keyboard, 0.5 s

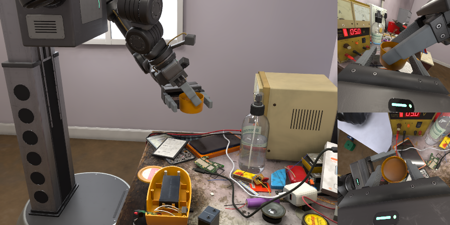R 65 286 823, 60 80 8, 14 0 -99, 66. L 62 310 817, 28 5 -96, -96 0 -28, 90. Camera 412, 0 38 93, 100 0 0

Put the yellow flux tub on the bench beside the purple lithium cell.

R> d2 s26 e4 x10 L> a11 r8 w53 i2 j1
